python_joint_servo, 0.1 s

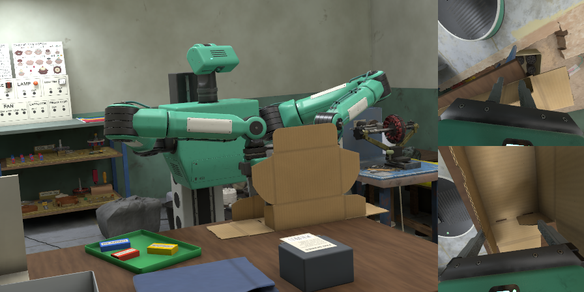R joints 105 28 -101 108 -85 81 -5, 544 -61 74, 12 0 -99, 99 -11 12, 110. L joints 119 50 -119 122 104 -68 24, 484 202 56, 3 -13 -99, 66 75 -8, 32. Torso joints 473. Base. Camera 2002 -819 472, -91 40 -14, 41 91 -6
right.servo_j([1.841, 0.482, -1.763, 1.882, -1.481, 1.411, -0.084])
right.gripper.move(0.110)
left.servo_j([2.070, 0.879, -2.082, 2.135, 1.808, -1.185, 0.417])
left.gripper.move(0.032)
torso.move(0.473)
base.move(0.000, 0.000, 0.000)

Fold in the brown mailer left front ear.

right.servo_j([1.822, 0.479, -1.768, 1.863, -1.456, 1.413, -0.107])
left.servo_j([2.066, 0.939, -2.103, 2.047, 1.858, -1.224, 0.543])
base.move(0.000, 0.000, 0.001)
